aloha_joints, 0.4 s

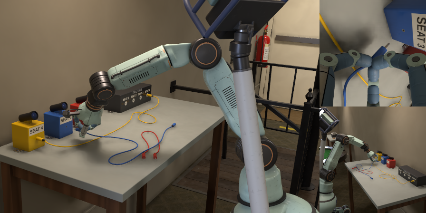R joints -30 14 91 -49 50 114, 590 171 862, 54 -26 -80, 38 -78 50, 2, tips 0 -10 133, 6 4 130, -9 6 133. Torso joints 27. Base. Camera -238 1186 1336, 43 -86 -27, -88 -46 5
[-0.524, 0.242, 1.581, -0.856, 0.877, 1.991, 0.02, 0.000, -0.010, 0.133, 0.006, 0.004, 0.130, -0.009, 0.006, 0.133, 0.027, 0.000, 0.000, 0.000]

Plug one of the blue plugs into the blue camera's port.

[-0.517, 0.282, 1.510, -0.841, 0.898, 1.966, 0.00, 0.000, -0.007, 0.131, 0.007, 0.003, 0.131, -0.005, 0.002, 0.130, 0.027, 0.000, 0.000, 0.001]
